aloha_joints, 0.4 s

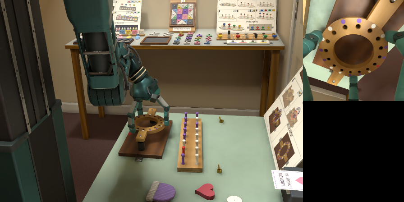R joints -99 14 85 -41 -102 -89, 95 379 66, 1 0 -100, -100 -1 -1, 117, tips 0 -67 154, 58 33 152, -58 33 153. Torso joints 778. Base. Camera 336 -643 595, -19 90 -40, 98 19 -5
[-1.724, 0.248, 1.479, -0.718, -1.781, -1.561, 0.79, 0.000, -0.067, 0.154, 0.058, 0.033, 0.152, -0.058, 0.033, 0.153, 0.778, 0.000, 0.000, 0.000]

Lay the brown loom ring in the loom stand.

[-1.724, 0.248, 1.456, -0.715, -1.762, -1.547, 0.69, 0.000, -0.047, 0.154, 0.027, 0.012, 0.150, -0.027, 0.013, 0.151, 0.778, 0.000, 0.000, 0.000]
